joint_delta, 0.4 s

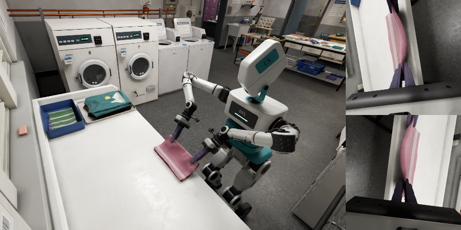R joints 111 60 -119 128 -129 48 -13, 522 -180 911, 65 25 -72, 73 5 68, 8. L joints 116 19 -120 122 -129 62 27, 505 24 911, 68 -16 -72, -73 -5 -68, 8. Torso joints 296. Base. Camera 1017 553 1731, -45 -69 -57, -86 51 6

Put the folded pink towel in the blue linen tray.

R563452525404712517367492 L554521522420667439350492 B500500500
